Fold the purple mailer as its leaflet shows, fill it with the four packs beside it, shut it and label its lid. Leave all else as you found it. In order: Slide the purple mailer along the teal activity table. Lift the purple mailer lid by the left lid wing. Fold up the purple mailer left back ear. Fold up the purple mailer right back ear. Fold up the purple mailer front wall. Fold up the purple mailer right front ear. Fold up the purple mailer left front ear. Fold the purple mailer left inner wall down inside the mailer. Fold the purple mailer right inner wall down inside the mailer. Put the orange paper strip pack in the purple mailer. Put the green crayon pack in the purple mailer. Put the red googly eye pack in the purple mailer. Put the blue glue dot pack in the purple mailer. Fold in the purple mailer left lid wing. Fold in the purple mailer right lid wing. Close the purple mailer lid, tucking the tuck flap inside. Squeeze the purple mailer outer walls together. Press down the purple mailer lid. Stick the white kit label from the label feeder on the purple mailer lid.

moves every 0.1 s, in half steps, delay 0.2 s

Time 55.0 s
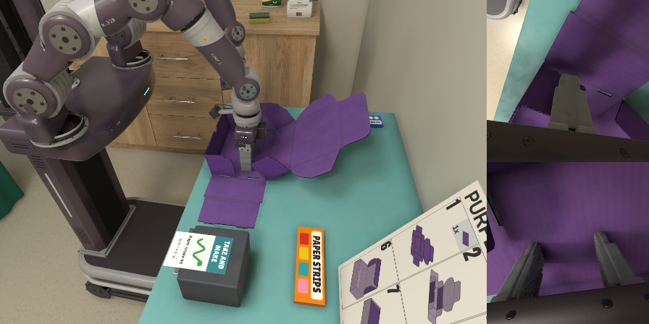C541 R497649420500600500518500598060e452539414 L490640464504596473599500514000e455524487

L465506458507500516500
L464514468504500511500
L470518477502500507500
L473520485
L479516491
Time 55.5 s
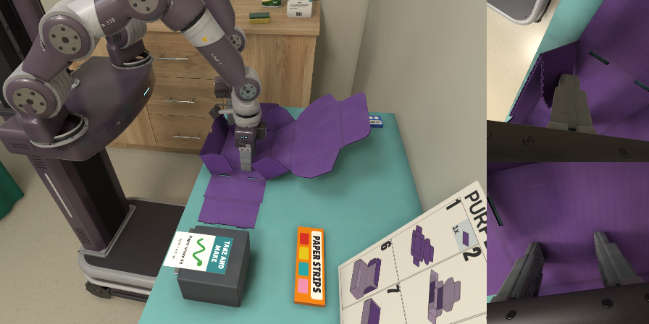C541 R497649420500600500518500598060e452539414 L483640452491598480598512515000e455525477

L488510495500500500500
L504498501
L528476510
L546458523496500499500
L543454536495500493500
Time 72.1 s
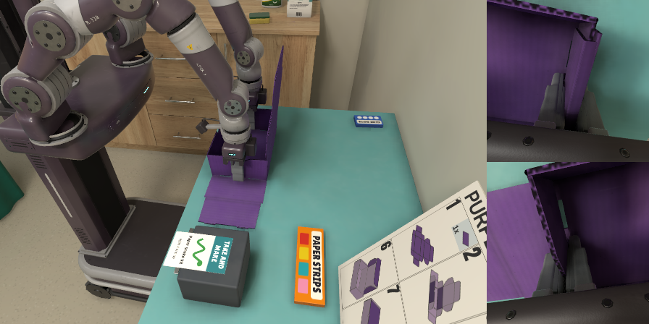C541 R491649404500600500519500598006e450535405 L499648459500600500519500598013e463533473

L500516500
L500520500
L500524500
L498526499
L498528499
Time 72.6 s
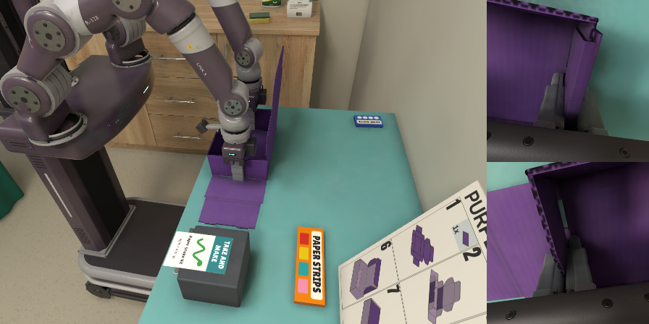C541 R491649404500600500519500598006e450536405 L499648459501600500519500598014e463533474

L497530500
L497530500500500503500
L497530500
hold
hold
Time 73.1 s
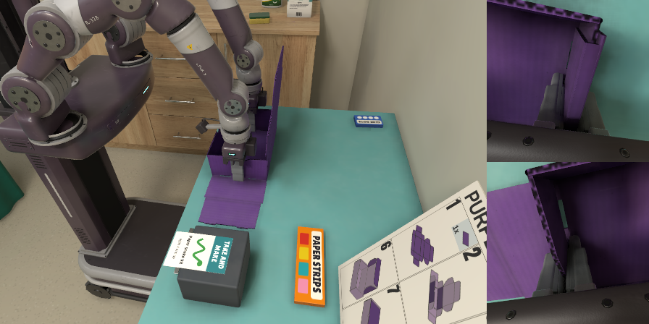C541 R491649404500600500519500598006e450536405 L499650459501600500519500598013e464534473

R497504500502500501515 L497522500
R497492500502500501508 L497518500
R497474500
R500456500500500500522
R500430500
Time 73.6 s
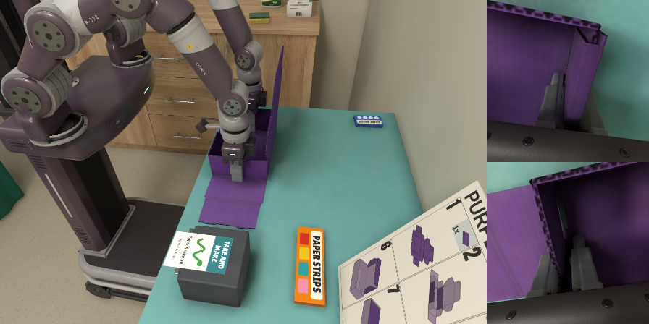C541 R490648404500600501519499598014e450535405 L499650459501600500519500598013e464534473

R501410496499500502468
R497408479
R492422457
R484456429
R479488410
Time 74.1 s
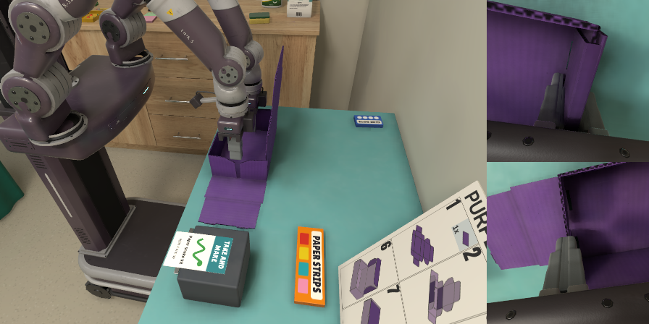C541 R489628402500600500519500598000e441524404 L499650459501600500519500598013e464534473

R476512401
R477524400
R478534401
R482544407
R486562423
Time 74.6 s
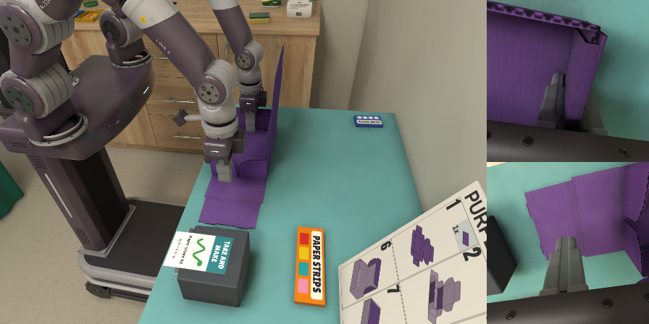C541 R484628378500600501519499598000e436522393 L499650459501600499519500598013e464534473

R489578444
R493580471
R498568490
R500540500
hold
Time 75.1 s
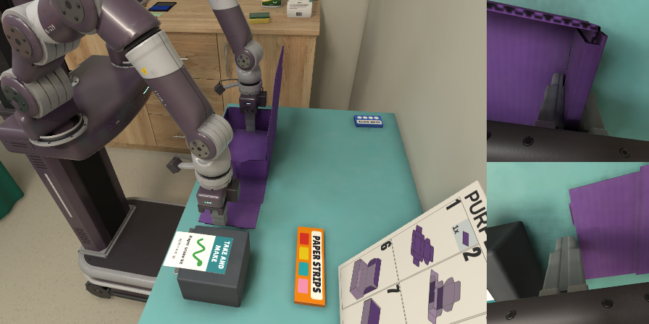C541 R481645363499600501519499598000e442532381 L499650459501600499519500598013e464534473

hold
hold
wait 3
R499500502
hold
hold
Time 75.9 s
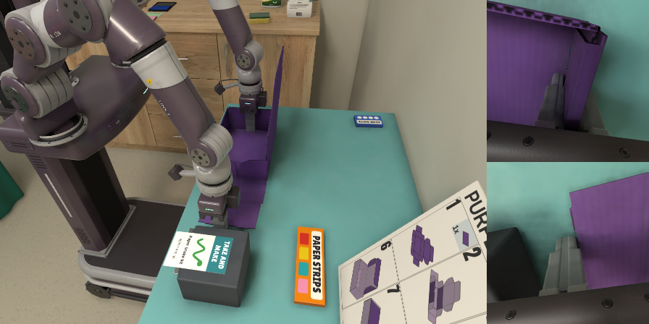C541 R481649363500600500519500598000e444535380 L499650459501600499519500598013e464534473

hold
R503502497500498500500 L497518500495500503500
R505504497 L497518500489500504500
R505502504
R502500510
R503500513
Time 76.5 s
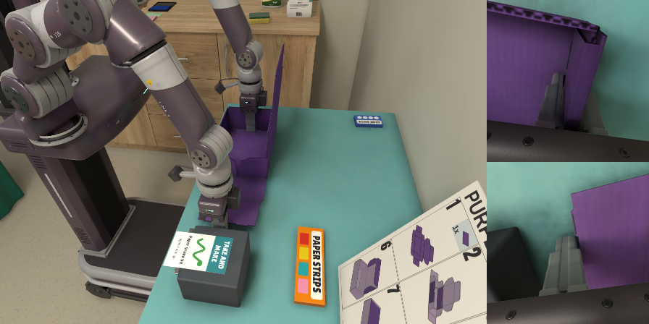C541 R481649363500600500518500598000e444536380 L499650458500600495519505598013e465534475

R503498513
R503488513504500498500
R503478513510500498500
R503468515513500497500 L497518500500500503500
R503464515518500497500 L497518500502500501500
